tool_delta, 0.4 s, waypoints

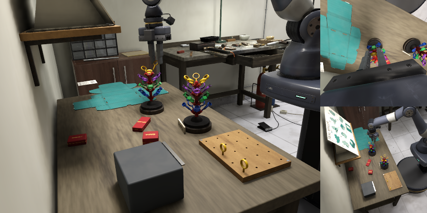R -23 169 907, 1 100 -2, 86 -2 -51, 21. Base. Camera 1151, -2 36 93, 100 6 0

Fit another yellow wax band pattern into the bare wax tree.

R494498506500500500499 B500500500
